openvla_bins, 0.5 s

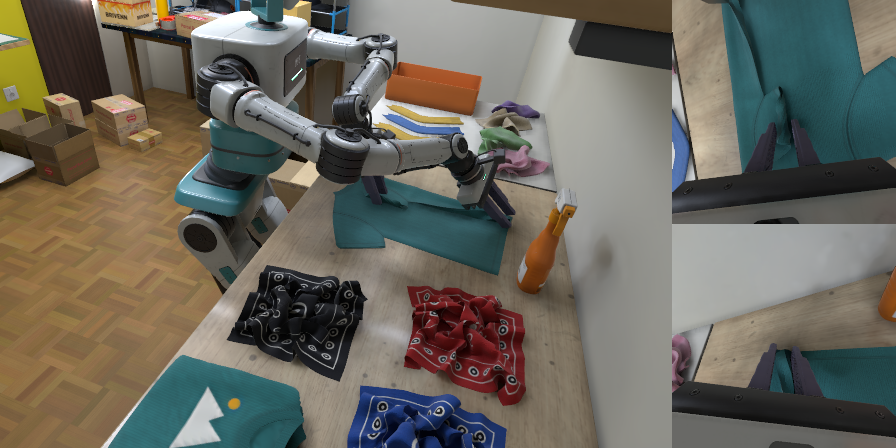R 426 -17 1081, 67 58 46, -43 81 -40, 27. L 112 -76 1117, 32 67 67, -44 73 -52, 28. Base. Camera 1466, 9 -81 -58

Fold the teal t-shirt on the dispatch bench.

126 128 127 110 121 133 55 127 129 126 114 123 132 55 128 128 128
